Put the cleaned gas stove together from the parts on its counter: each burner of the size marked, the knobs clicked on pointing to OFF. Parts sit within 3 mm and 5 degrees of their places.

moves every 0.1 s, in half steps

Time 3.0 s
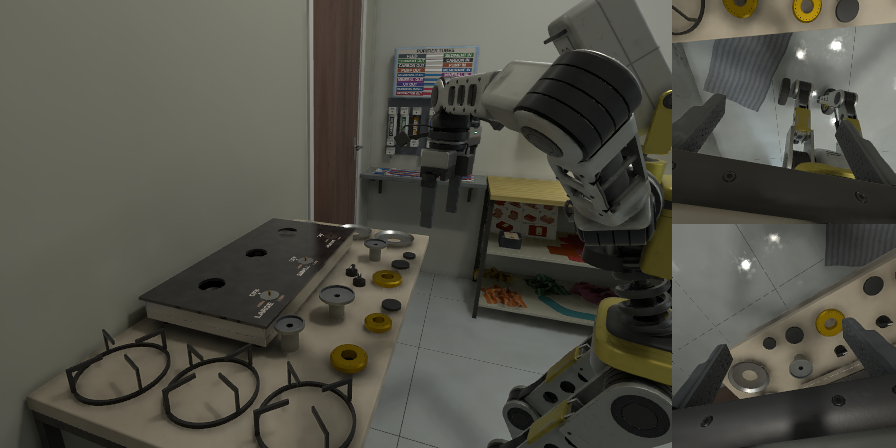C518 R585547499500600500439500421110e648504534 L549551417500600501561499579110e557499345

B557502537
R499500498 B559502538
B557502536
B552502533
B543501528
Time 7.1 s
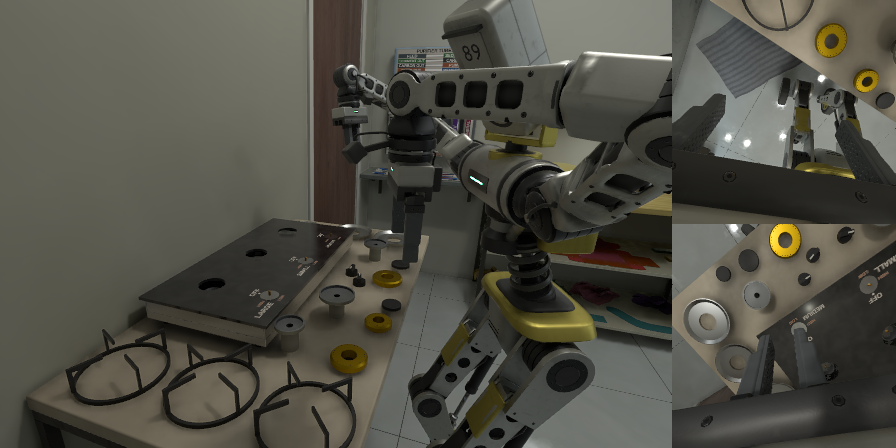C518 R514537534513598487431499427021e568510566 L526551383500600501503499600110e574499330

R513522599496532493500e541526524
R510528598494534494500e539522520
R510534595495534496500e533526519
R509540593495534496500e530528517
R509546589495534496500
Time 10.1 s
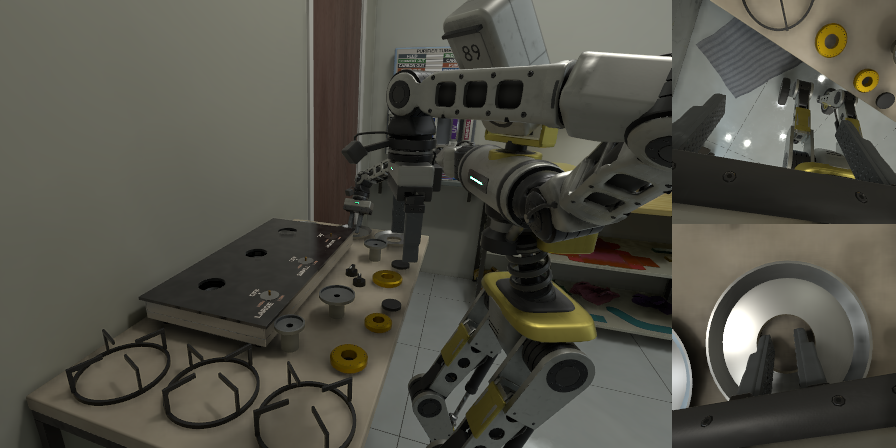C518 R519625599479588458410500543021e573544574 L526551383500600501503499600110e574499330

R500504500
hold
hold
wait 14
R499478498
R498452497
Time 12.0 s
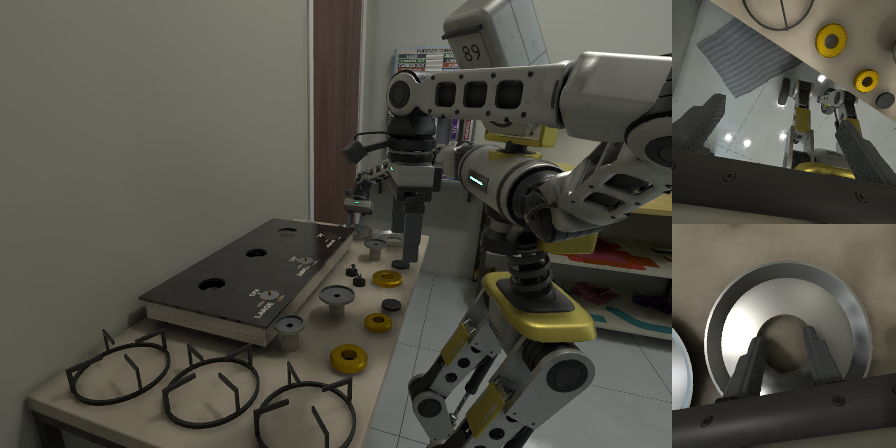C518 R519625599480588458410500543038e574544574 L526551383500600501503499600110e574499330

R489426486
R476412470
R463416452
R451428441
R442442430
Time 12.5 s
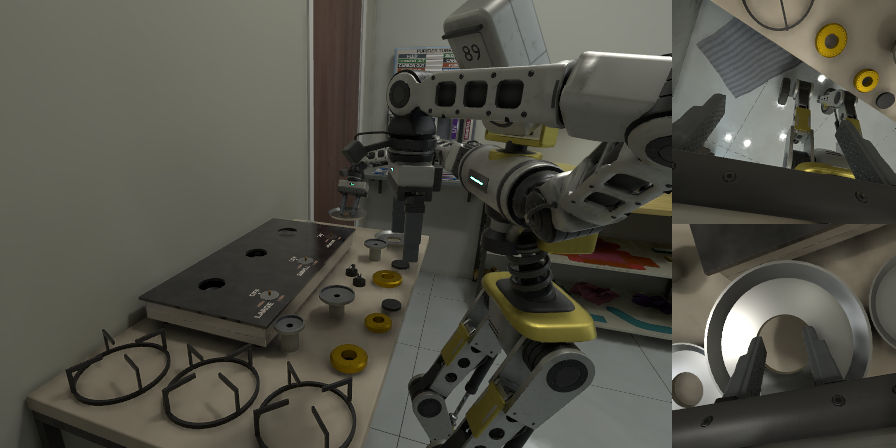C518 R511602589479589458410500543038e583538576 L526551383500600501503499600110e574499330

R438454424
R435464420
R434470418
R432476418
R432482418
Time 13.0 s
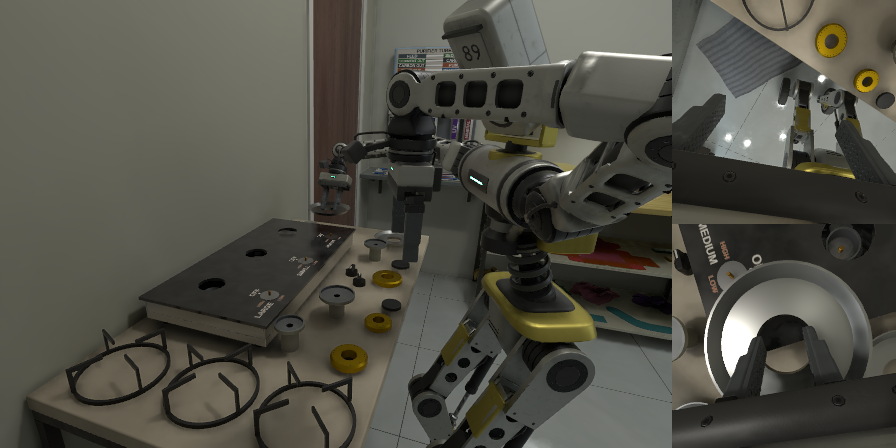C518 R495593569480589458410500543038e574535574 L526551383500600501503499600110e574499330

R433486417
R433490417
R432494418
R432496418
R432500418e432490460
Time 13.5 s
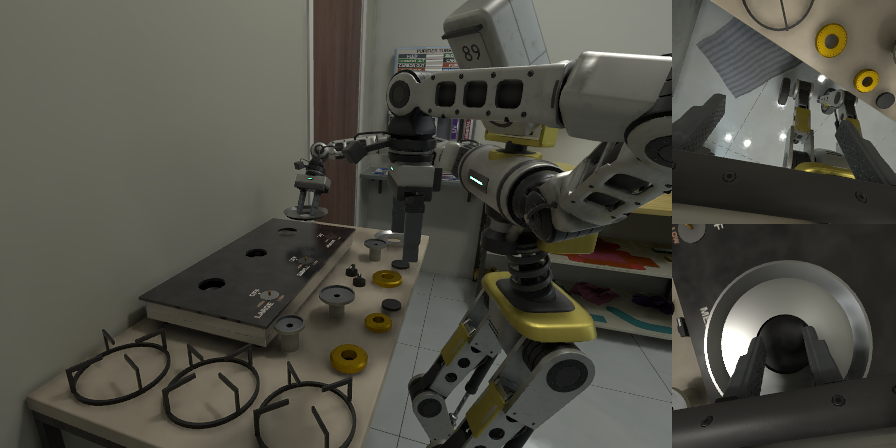C518 R474590544480588458410500543038e557532567 L526551383500600501503499600110e574499330

R430504416e430490452
R432506418
R433510417
R432514418
R433520420
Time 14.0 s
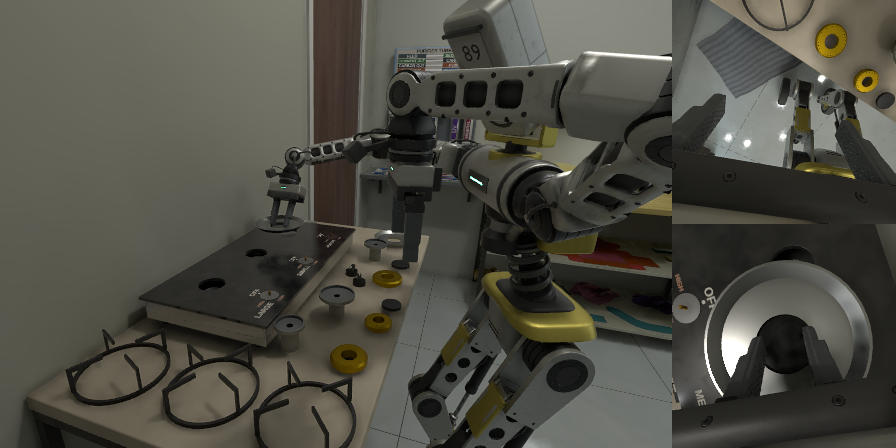C518 R455593520480588458410500543038e537532551 L526551383500600501503499600110e574499330

R435528420
R440534427
R459542450
R480544475
R491528494
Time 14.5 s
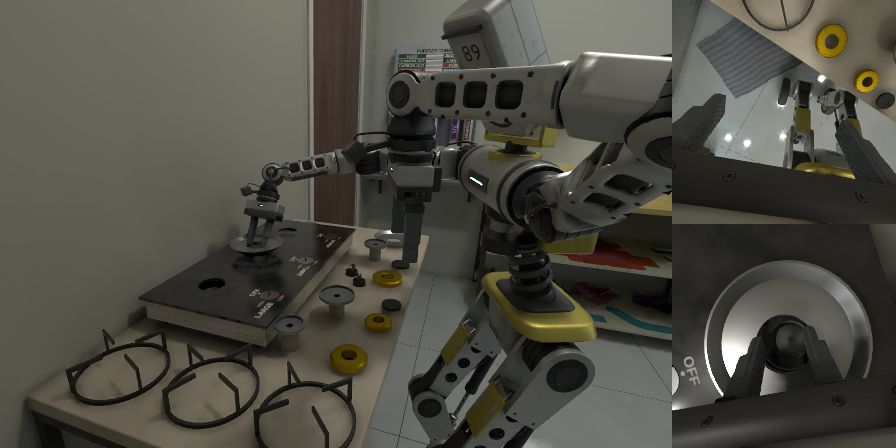C518 R442602504480588458410500543038e524541530 L525551383500600501503499600110e574499330

hold
hold
hold
hold
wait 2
R501498502
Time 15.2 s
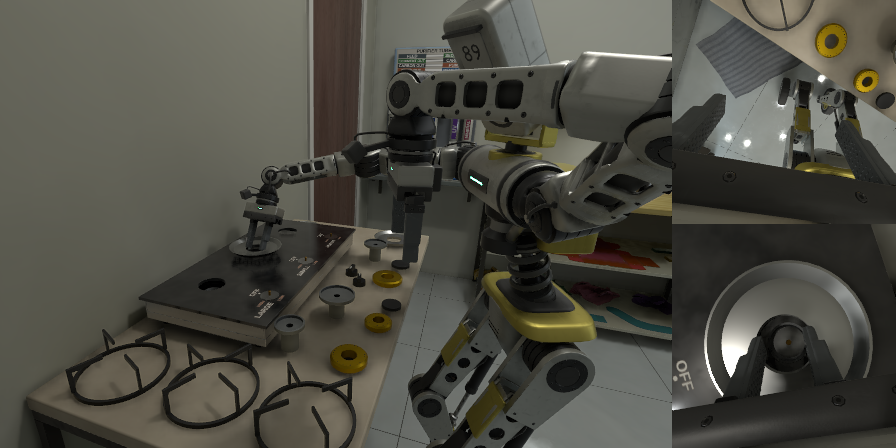C518 R441604504480588458410500543038e524542530 L526551383500600501503499600110e574499330

hold
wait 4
R500500500
R500504500
R499508498
R499508498
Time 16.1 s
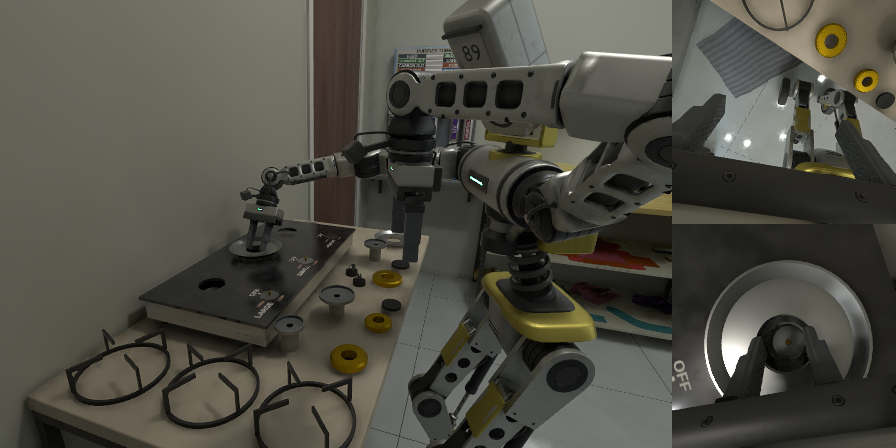C518 R441605504480588458410500543038e524543529 L526551383500600501503499600110e574499330

R500508500
R501510502
R500510500
R500508500
R500506500
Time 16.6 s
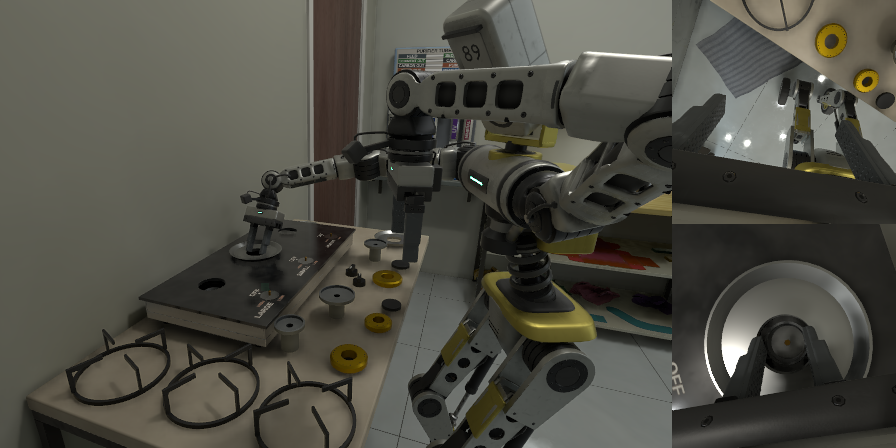C518 R441607504479588458410500543038e523544529 L526551383500600501503499600110e574499330

hold
hold
R500504500500500500490
R500504500500500500490
R500502500500500500495
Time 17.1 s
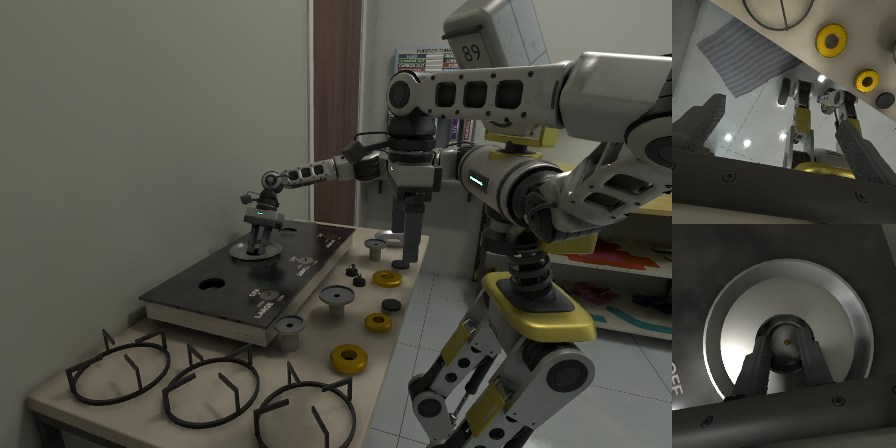C518 R441608504479588458410500544027e523545529 L526551383500600501503499600110e574499330

hold
hold
hold
R500484500
R500466504500502500500
R507452526498508501500
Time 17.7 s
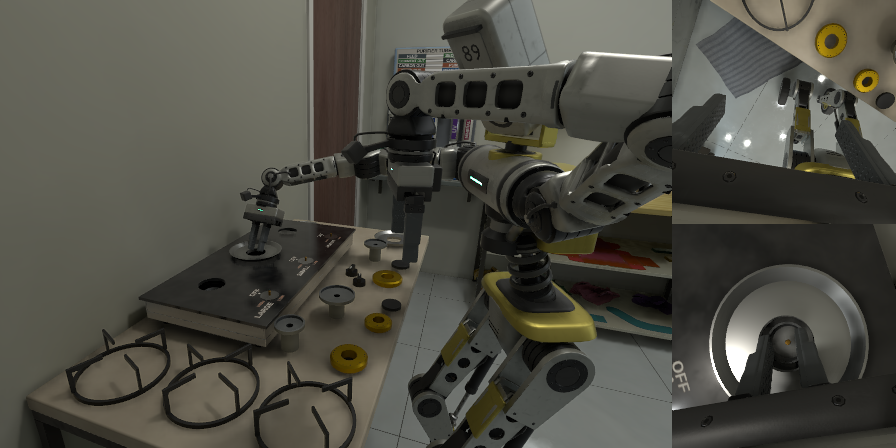C518 R441604504479588458410500544023e524542530 L526551383500600501503499600110e574499330

R513448551497518502500
R518456576495526503500e543458575
R523470592495530503500
R524480598495532503500
R524488601495532503500
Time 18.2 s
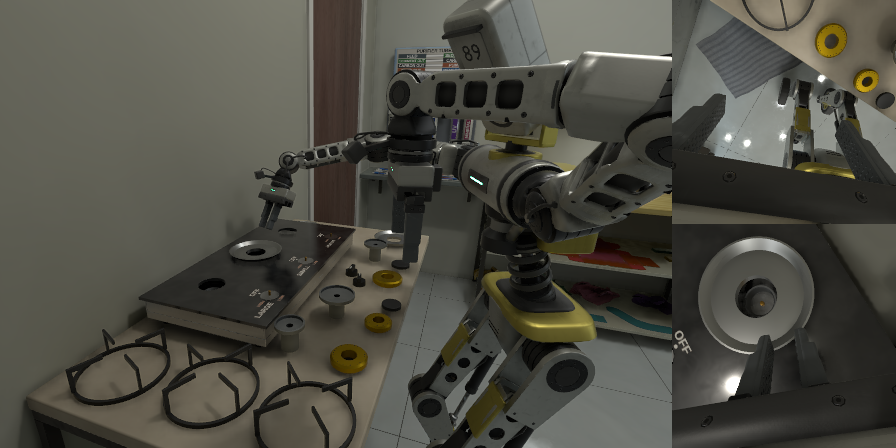C518 R447594526467586461424499565023e536533550 L526551383500600501503499600110e574499330

R524490601495532503500
R524494601496532505500
R524498601496532505500
R525502603496532505500
R525506603497532507500
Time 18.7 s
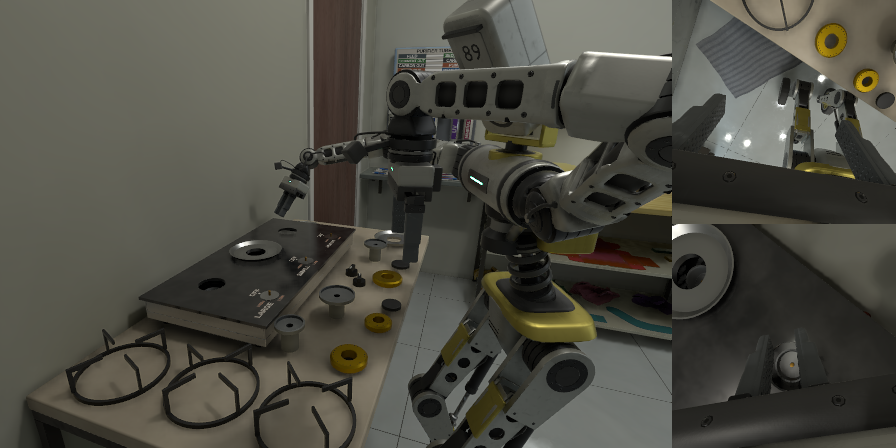C518 R453592554452582470447500585023e550533563 L526551383500600501503499600110e574499330

R525508603499534506500
R525512603498534504500
R525516603499532506500e527506516
R524520601499532506500
R524524598499532506500
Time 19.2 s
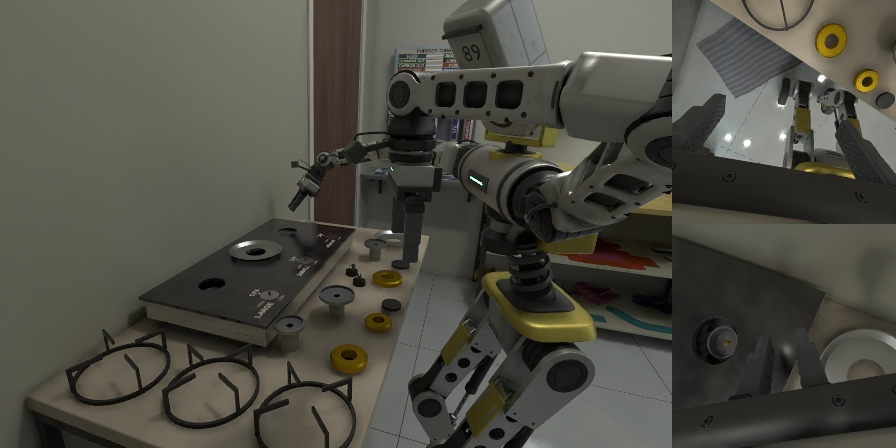C518 R460596583440579486477500597023e559536569 L526551383500600501503499600110e574499330

R525534595500532507500
R524544594500534507500
R520558584500534507500
R516568570502530506500
R511568543500522504500
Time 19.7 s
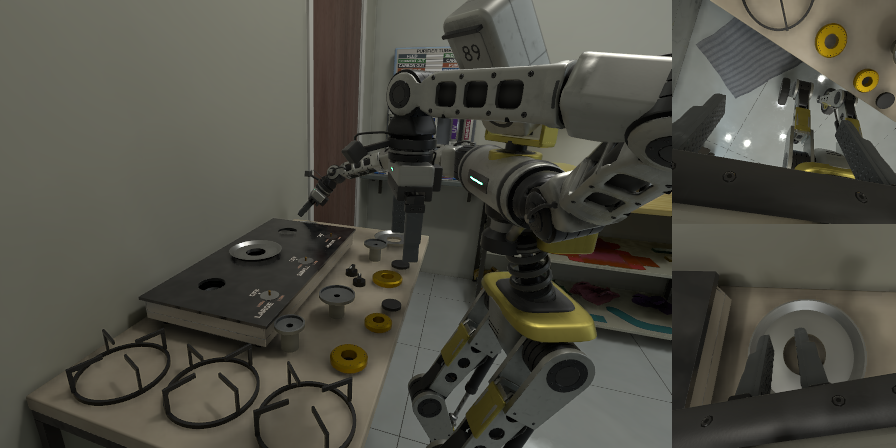C518 R466610607434575505507500600023e560544569 L526551383500600501503499600110e574499330

R505558518499514503500
R502534506
hold
hold
R500500500
hold
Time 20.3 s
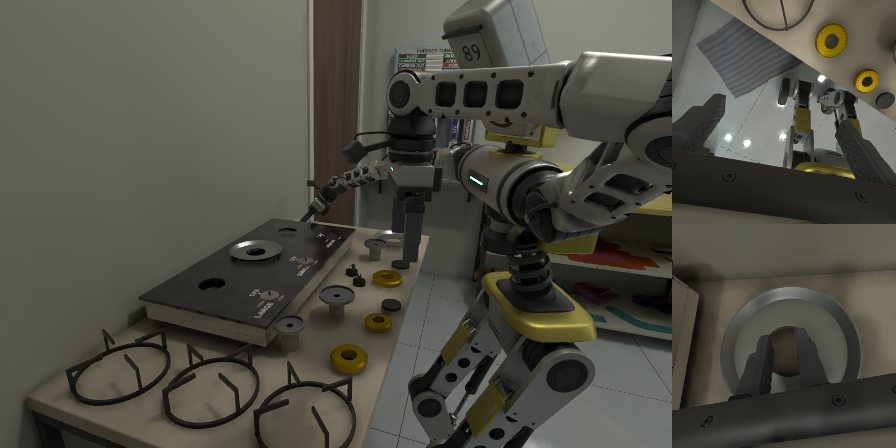C518 R467618609434574509513500599023e558549567 L526551383500600501503499600110e574499330

R500502500
R499512498
R499524498
R499526498
R500522500
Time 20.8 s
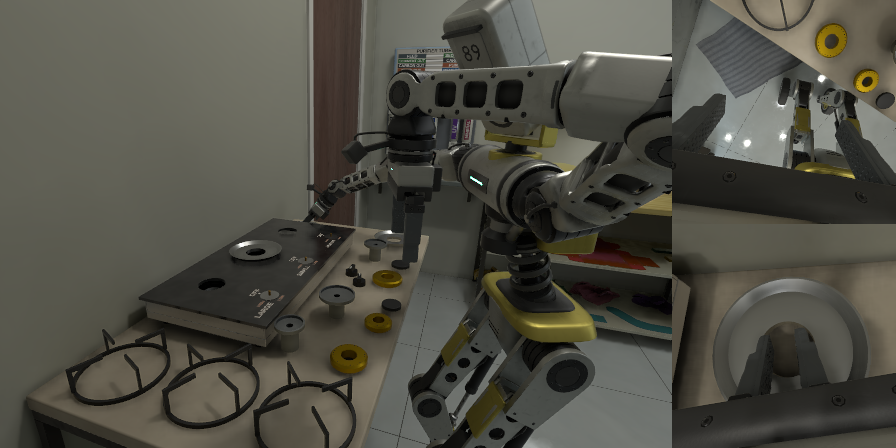C518 R467623609434574509513500599023e557552566 L526551383500600501503499600110e574499330

R500514500
R499510498500500500524
hold
hold
R501500502
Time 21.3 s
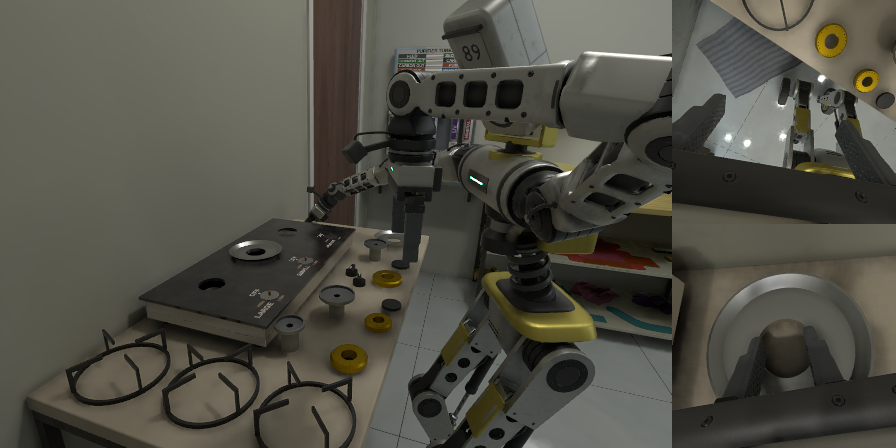C518 R467625609434574509513500599038e556554565 L526551383500600501503499600110e574499330

hold
hold
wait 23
R500478500
R500454500
R499426498
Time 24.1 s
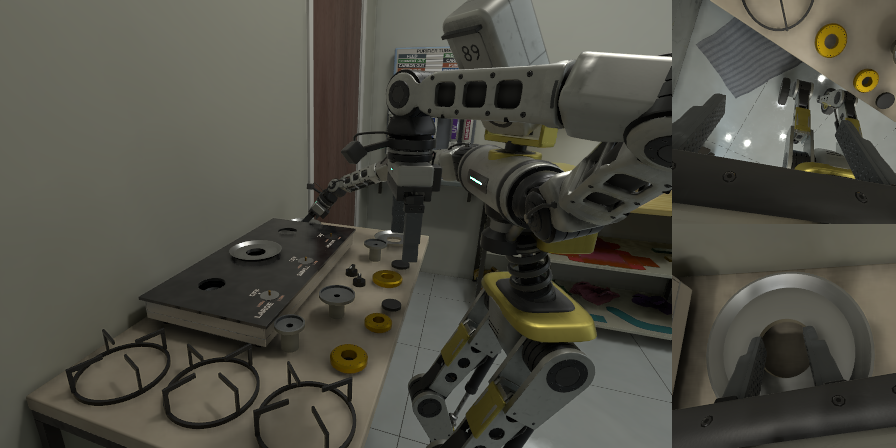C518 R467620609434574509513500599038e558550567 L525551383500600501503499600110e574499330

R496410490
R491408468500498500500
R485418443500496500500
R479434426500496500500
R474446414500496500500
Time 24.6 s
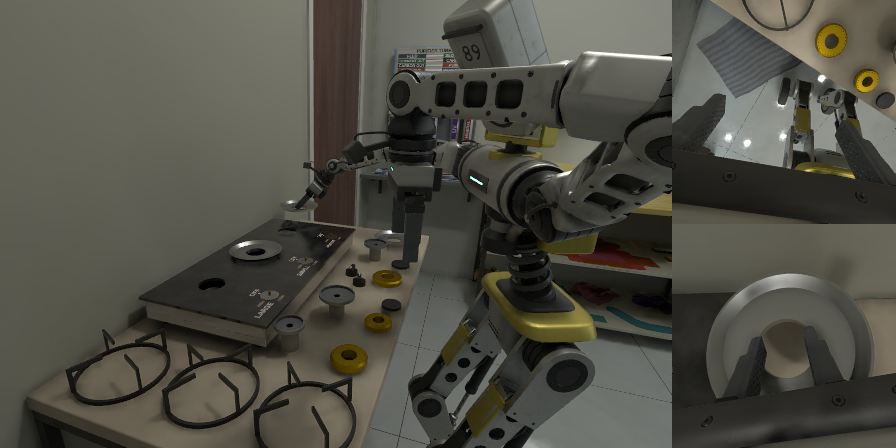C518 R464597598434574508511500599038e565536571 L526551383500600501503499600110e574499330

R472458407500496500500e503484501
R470466403500496500500e493494497
R471476402e486488492
R470478401498496501500e476484489
R470482401498496501500e469482484
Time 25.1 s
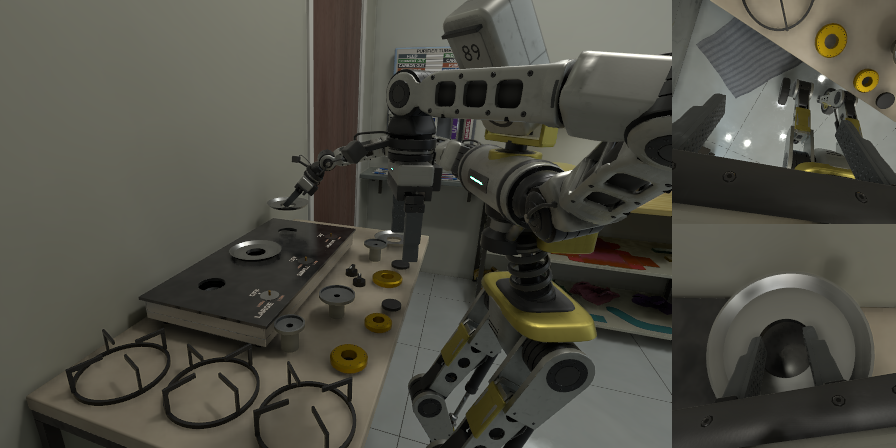C518 R456589571433574505508500600038e563531570 L525551383500600501503499600110e574499330

R470486401500496500500e463478479
R472490399500496500500
R472492399500496500500
R471496398
R471498398498496501500
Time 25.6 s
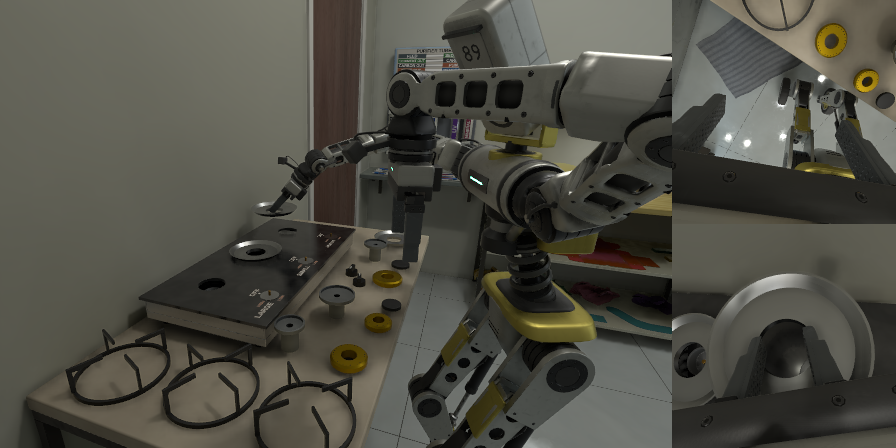C518 R448586543433574503504499600038e551527562 L526551383500600501503499600110e574499330

R471498398498496501500
R472500399500496500500e446490452
R470502401500496500500e447488446
R470504401500496500500e449494442
R472506399500496500500e449500438
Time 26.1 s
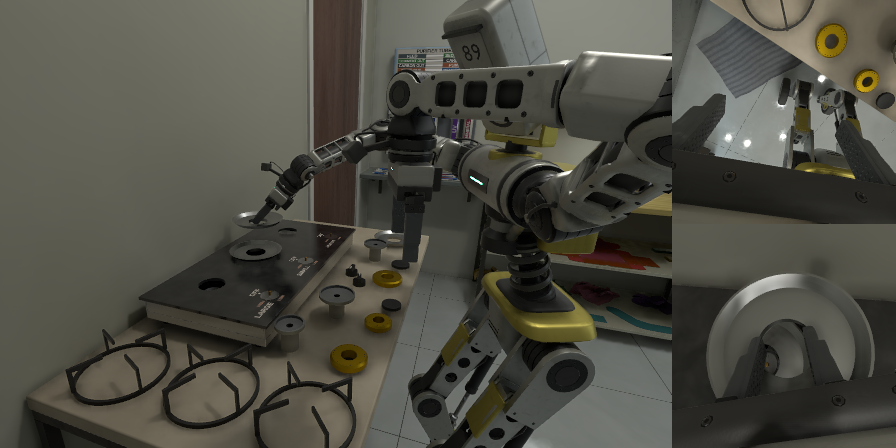C518 R439587515433574500501500600038e536524548 L526551383500600501503499600110e574499330

R472508399500496500500e452506436
R470510401500496500500e456508431
R472512399500496500500e457512425
R471512398498496501500e463516422
R472516399498496501500
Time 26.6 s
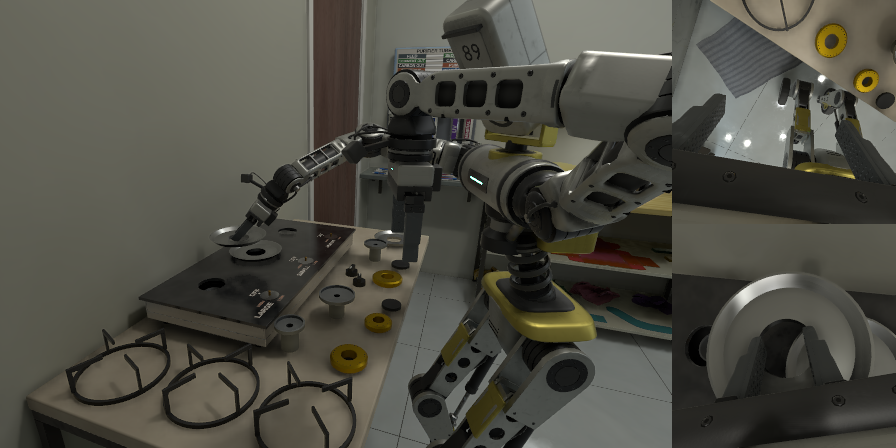C518 R431590486433575498497500600038e524527528 L526551383500600501503499600110e574499330

R471518402501496502500
R471522402501496502500
R473530406500496500500
R476536413500496500500
R483542440
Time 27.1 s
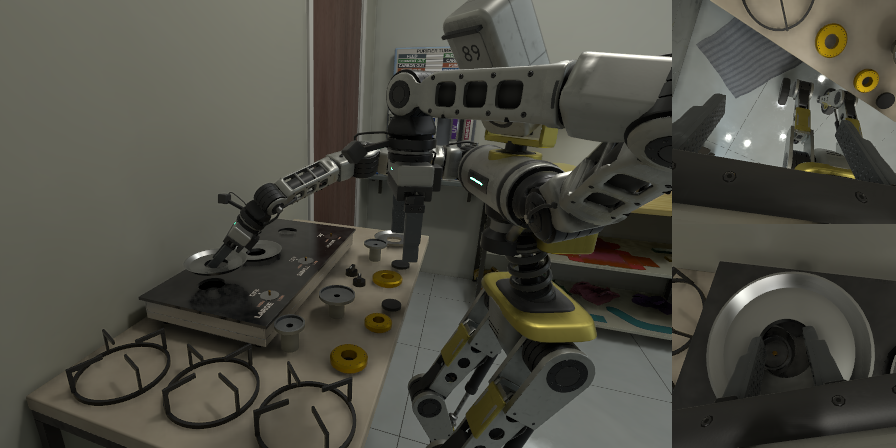C518 R424598460434575496493500600038e518539501 L525551383500600501503499600110e574499330

R490542469
R495526492
hold
hold
hold
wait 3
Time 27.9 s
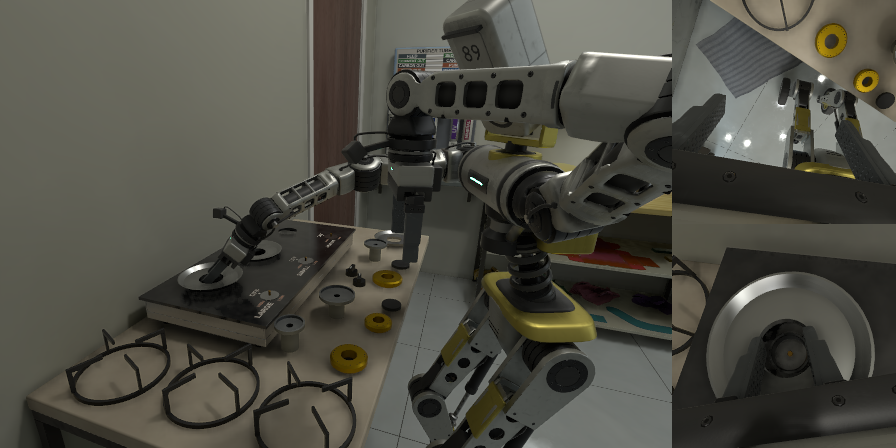C518 R423603456433574495493500600038e519544495 L526551383500600501503499600110e574499330

R500502500
R500504500
R501508497
R501508497
R500510500
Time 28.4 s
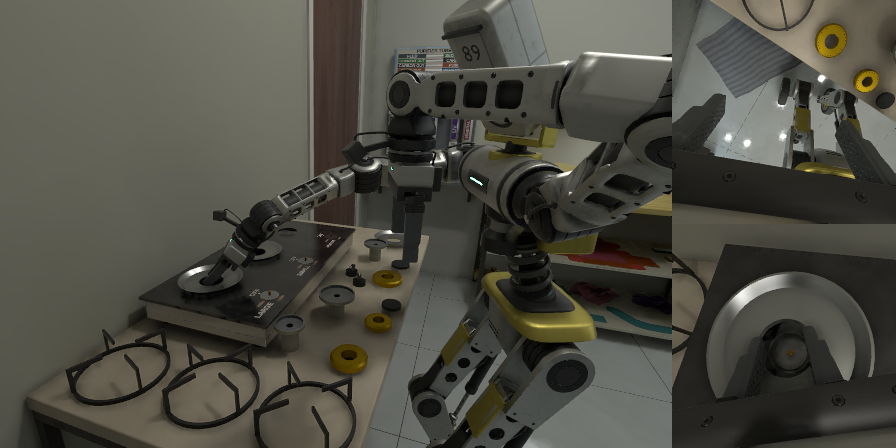C518 R423605455433574495493500600038e519545494 L526551383500600501503499600110e574499330

R501510502
R500510500
R500506500
hold
hold
hold
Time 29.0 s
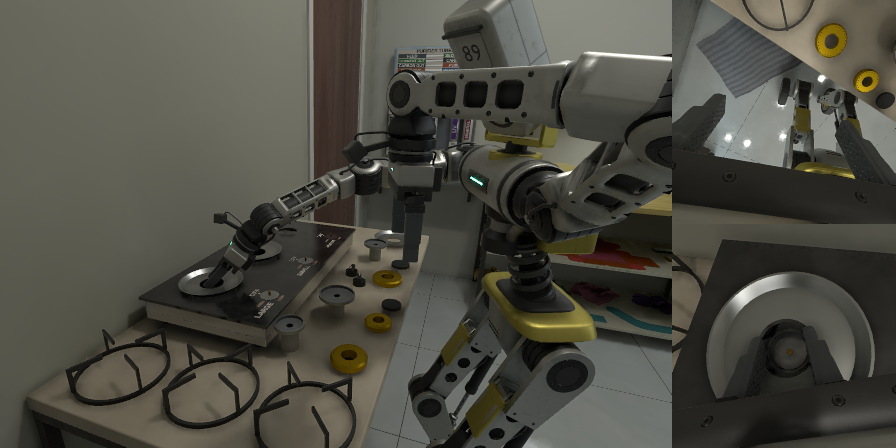C518 R423607455433574495493500600038e519547494 L526551383500600501503499600110e574499330

R500502500500498500490
R500502500500498500490
R500502500502500499488
hold
R500500500
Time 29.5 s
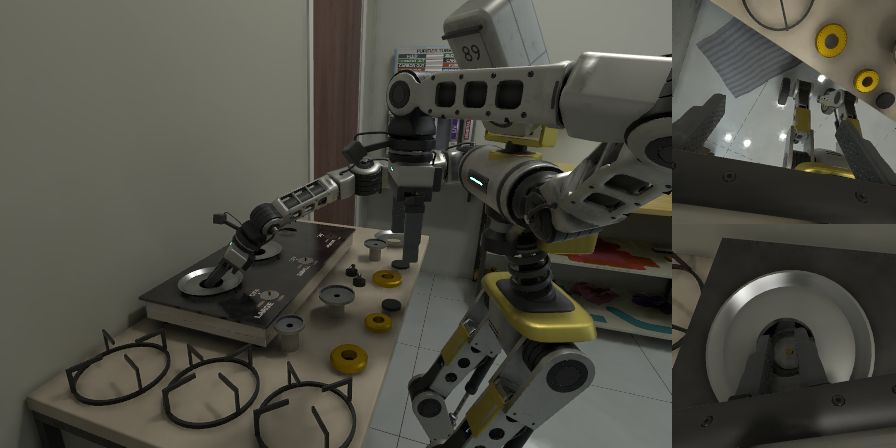C518 R423607455434575495492500600023e519547493 L526551383500600501503499600110e574499330

hold
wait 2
R500484500
R502468503
R518456517502496499500
R537454533501494497500
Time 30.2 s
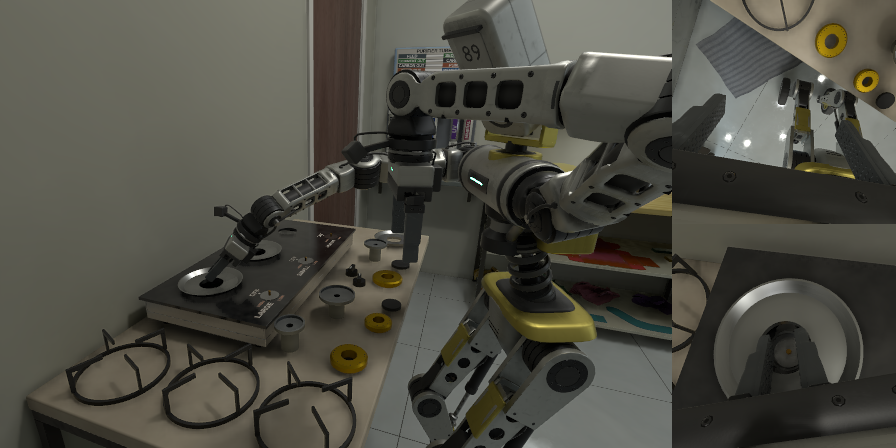C518 R424601457434575495491499600023e518541499 L525551383500600501503499600110e574499330

R555458553500492496500
R569470565500488493500e520438615
R578480571500486493500e530446611
R579486573500486493500
R579490573502486492500
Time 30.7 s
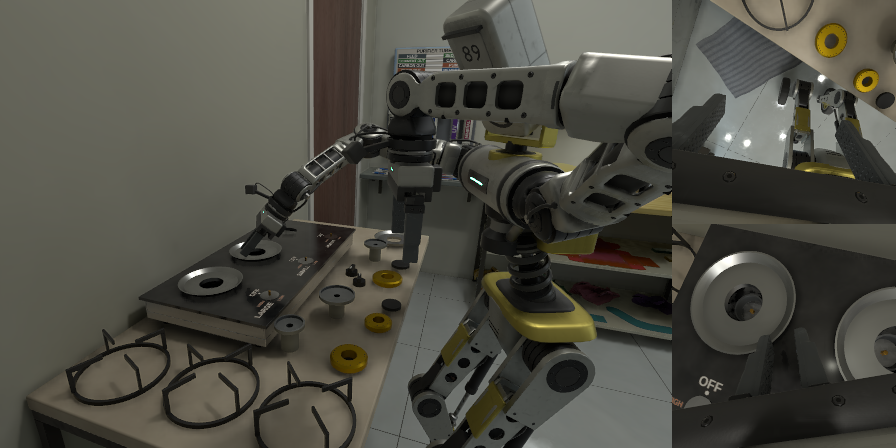C518 R443593474438578488481500598023e525526529 L526551383500600501503499600110e574499330

R579492573502486492500
R579494573502486492500
R580496575503486493500e564488583
R580498575503486493500e571492578
R579500573502486492500e579500576
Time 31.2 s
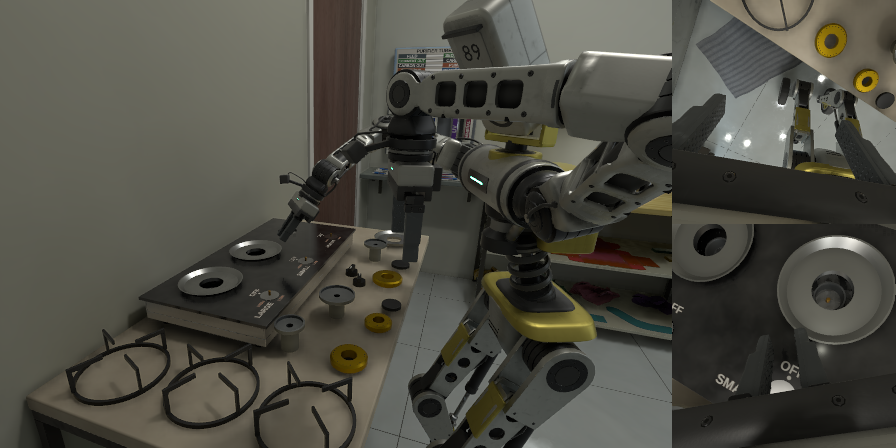C518 R465591495445581482468499595023e542522554 L526551383500600501503499600110e574499330

R581502572502486492500e589520577
R580502575503486493500e594532571
R580502577503486493500
R580502575503486493500
R581506572503486493500
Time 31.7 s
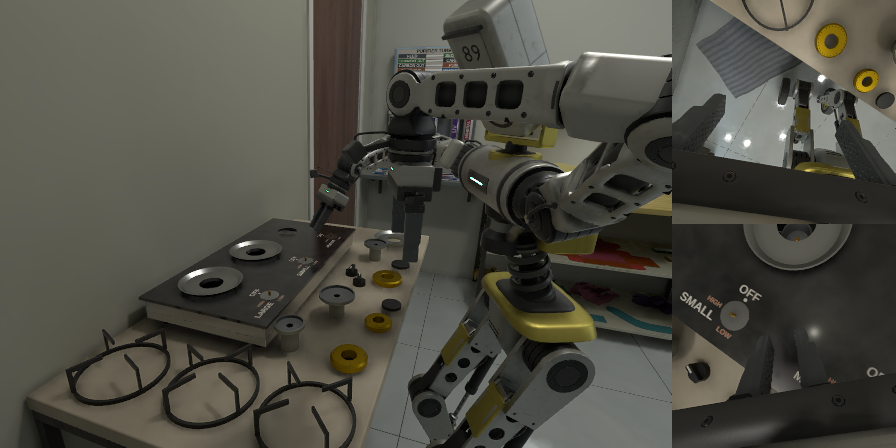C518 R487591515452585477456499590023e568529572 L526551383500600501503499600110e574499330

R580506575503486493500
R579508576503486493500
R579508576503484493500
R580510575505484492500
R580512575505486492500
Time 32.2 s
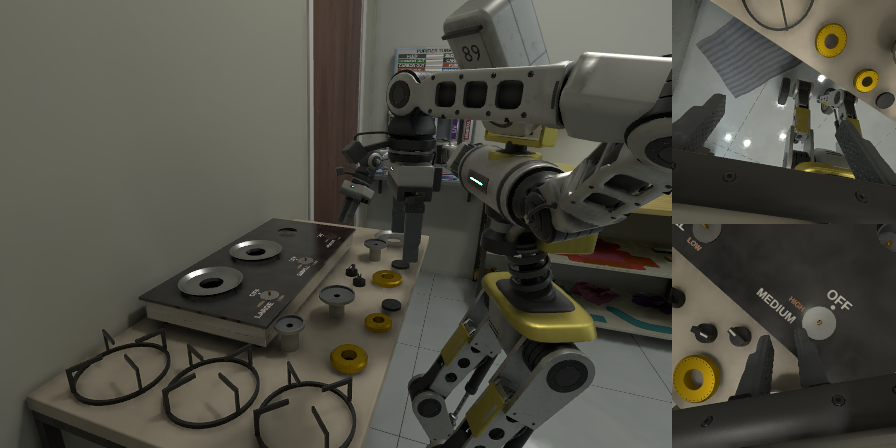C518 R508593536460588474444499583023e598543576 L526551383500600501503499600110e574499330

R581514576503486493500
R580516577504486495500
R579518576506486494500
R580520575505486492500
R580522575503486493500
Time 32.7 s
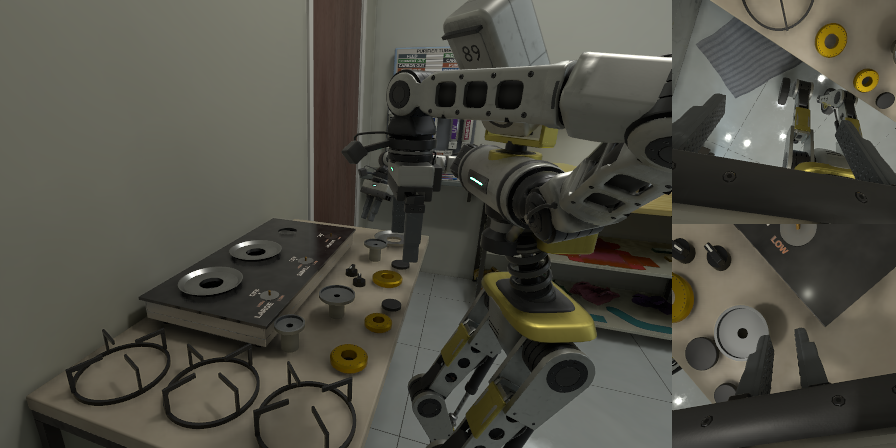C518 R530597556468591472434500575023e620552570 L526551383500600501503499600110e574499330

R578526574504486495500e551516472
R576532572506486494500e543514475
R574538572506486494500e532510480
R570548567504488495500
R563558559504488495500
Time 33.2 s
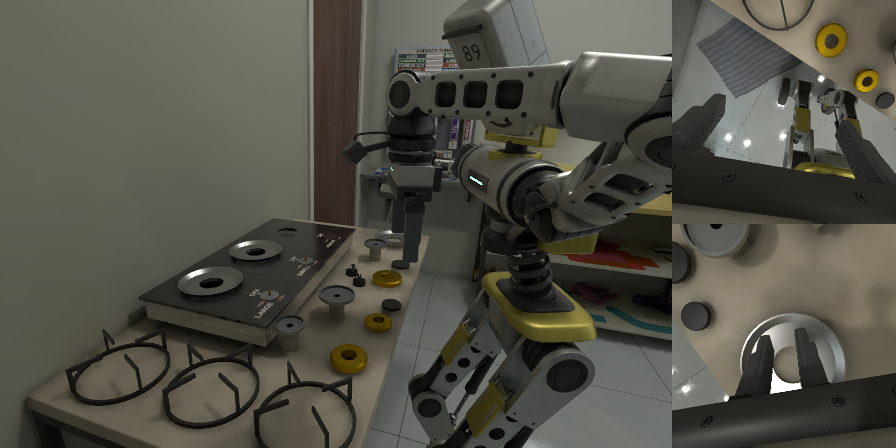C518 R551607576476593472425500566023e631556564 L526551383500600501503499600110e574499330

R544562543505490497500
R524562523503492498500e501508497
R510540508e497508499
R501514502502500499500e500502500
hold
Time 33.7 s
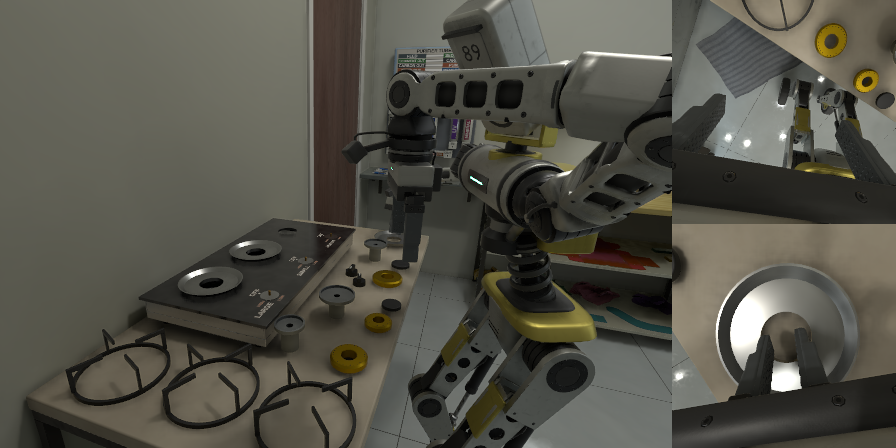C518 R558619582479594473421500561023e632557563 L526551383500600501503499600110e574499330

hold
R500512500
R500524500
R498526501
R500522500
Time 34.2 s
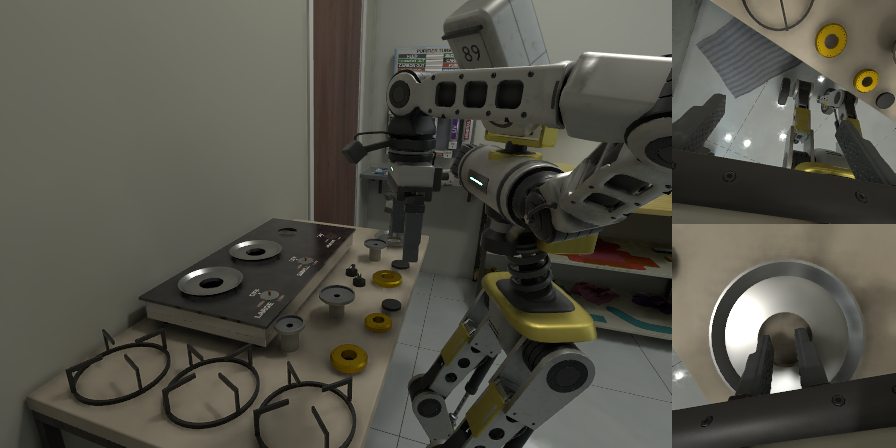C518 R558623582479594473421500561023e631557563 L526551383500600501503499600110e574499330

R502516499
R502510499500500500524
R500504500
R498500501
hold
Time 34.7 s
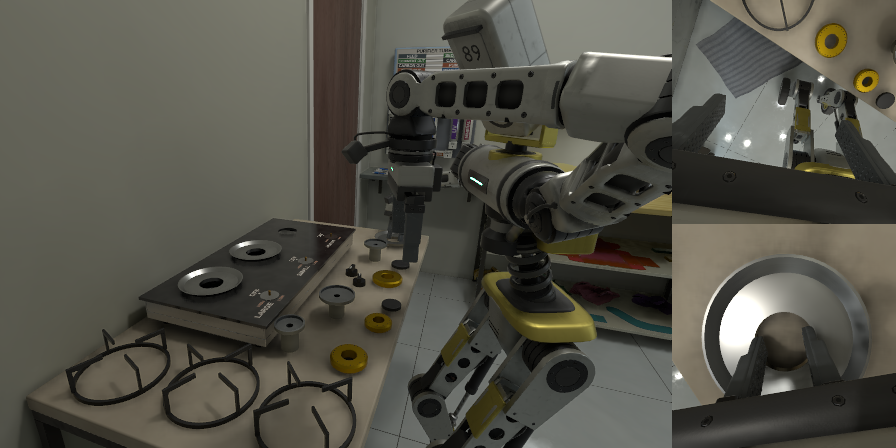C518 R558625582479594473421500561036e631557563 L526551383500600501503499600110e574499330

hold
hold
hold
hold
hold
hold
R499502498
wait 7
R500478500e504504495
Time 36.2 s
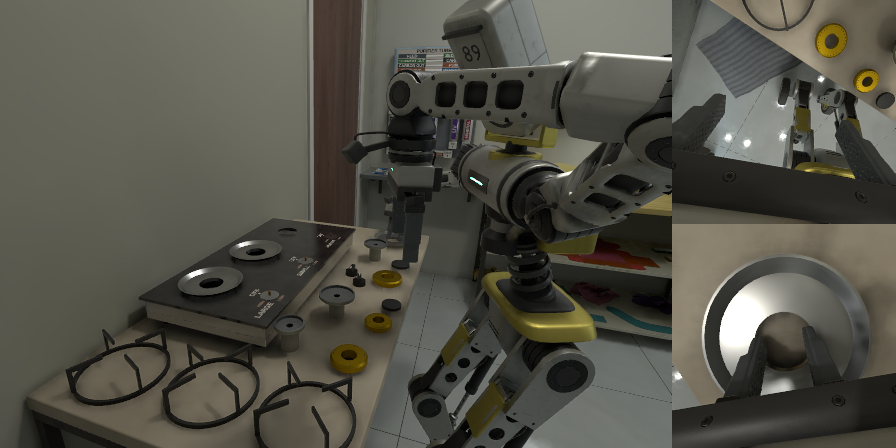C518 R557625582479594473421500561037e631557563 L526551383500600501503499600110e574499330

R494450499
R480424494500504500500
R462410489500506500500e487484513
R442414482500506500500e467486523
R422428478500504500500e449482532
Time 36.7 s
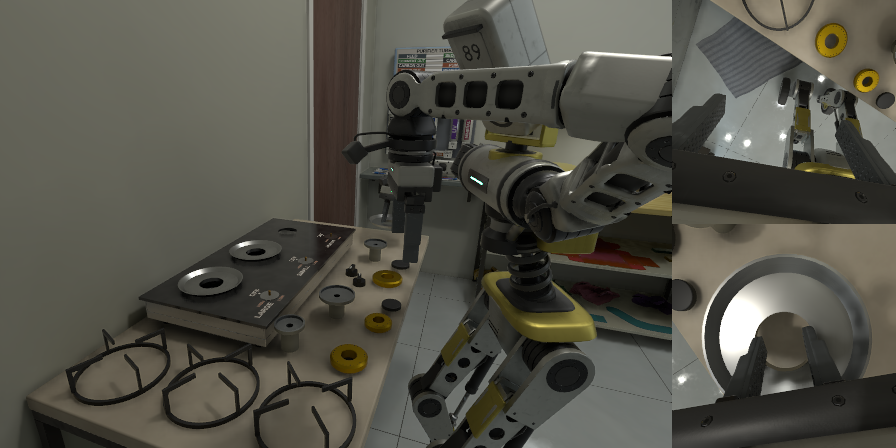C518 R549606580478594474423500564037e628554566 L526551383500600501503499600110e574499330

R409444475500504500500e437478535
R402454472498506501500e427474534
R399466471498506501500e416470532
R396474471500506500500
R394480470501506502500
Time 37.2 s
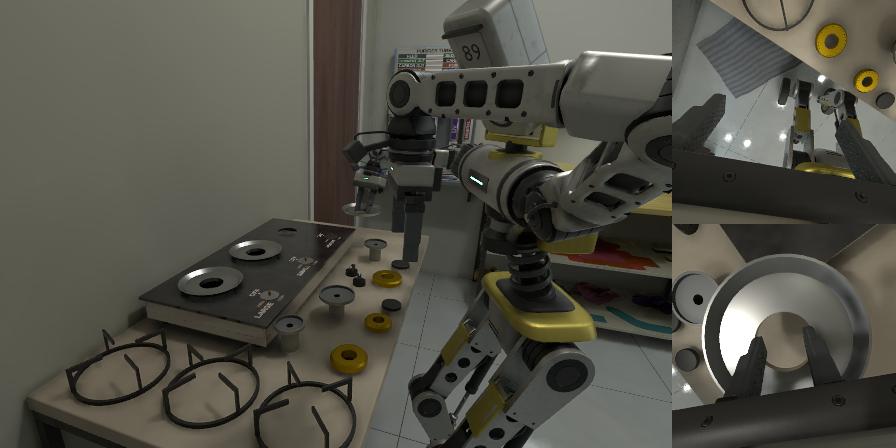C518 R522594572477594475426500568037e606546575 L526551383500600501503499600110e574499330

R395488469500506500500
R394492470500506500500
R394496470501506502500
R394502470501506502500
R395506472501506502500e395470476
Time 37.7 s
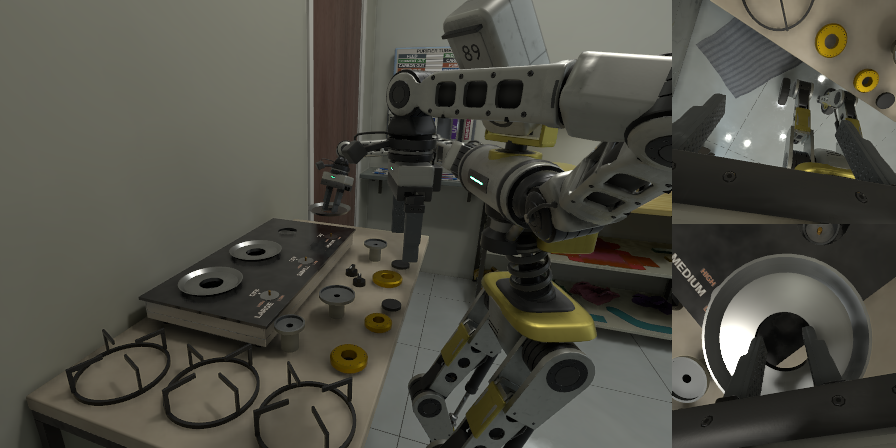C518 R492592563476594476430500572037e578535575 L526551383500600501503499600110e574499330

R395512472501506502500e396474466
R395516472499506503500e395484457
R397526473498506501500
R405534477500506500500
R433544483
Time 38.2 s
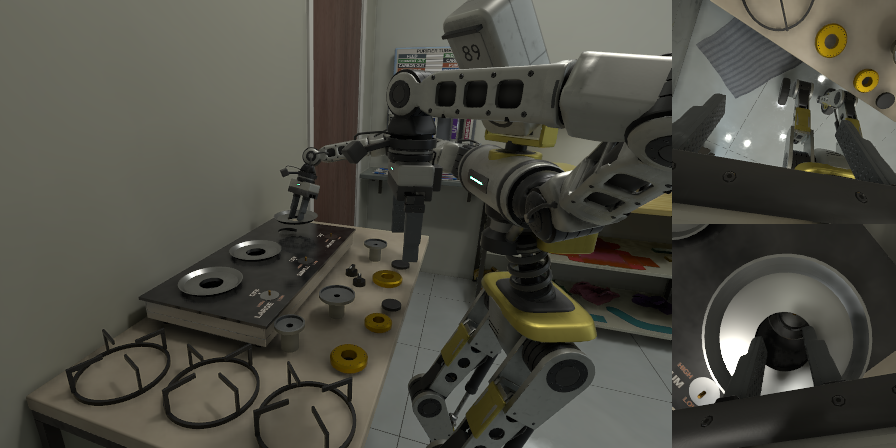C518 R464598555475594477435501576037e549533562 L525551383500600501503499600110e574499330

R464544492501502502500
R488528500
hold
hold
hold
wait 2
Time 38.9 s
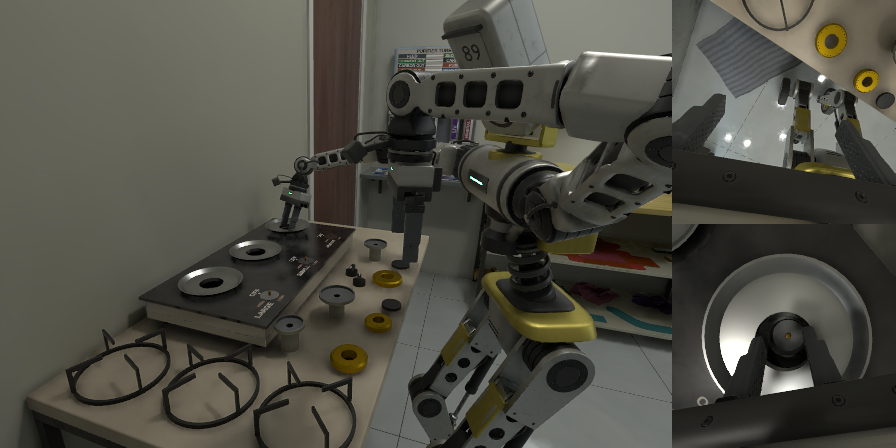C518 R459604554474594478435500576037e543536558 L526551383500600501503499600110e574499330

R499498503
hold
hold
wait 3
R500502500
R500504500
